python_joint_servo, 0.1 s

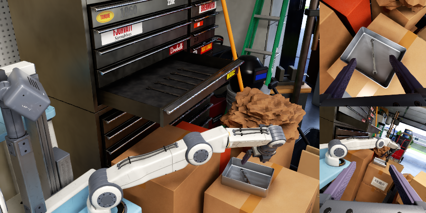R joints 17 16 117 64 109 27, 566 -55 1069, -26 96 -7, 93 26 24, 80. L joints 49 65 32 -33 80 -92, 588 744 857, -36 41 -84, 74 67 0, 80. Torso joints 555. Camera 908 -365 1662, -53 72 -45, 81 58 -1
right.servo_j([0.290, 0.285, 2.041, 1.124, 1.908, 0.471])
right.gripper.move(0.080)
left.servo_j([0.860, 1.138, 0.552, -0.581, 1.398, -1.609])
left.gripper.move(0.080)
torso.move(0.555)

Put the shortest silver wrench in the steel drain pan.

left.servo_j([0.853, 1.140, 0.524, -0.580, 1.426, -1.617])
